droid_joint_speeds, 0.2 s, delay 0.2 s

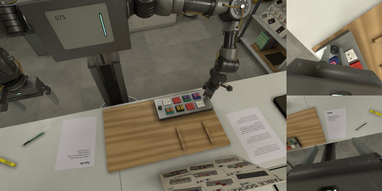R joints 123 33 -102 140 -72 22 -162, 367 -201 428, 0 0 -100, 0 -100 0, 110. L joints 63 81 -115 97 -39 -10 -33, 284 584 63, 0 0 -100, 70 -72 0, 25. Torso joints 849. Base. Camera 745 130 935, -54 7 -84, 20 98 -4

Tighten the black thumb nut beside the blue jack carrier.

[0.00, 0.00, 0.00, 0.00, 0.00, 0.00, 0.00, 0.00, 0.01, 0.01, -0.02, 0.00, 0.02, 0.00, -2.19, 0.86, 0.000, 0.000, 0.000, 0.00]
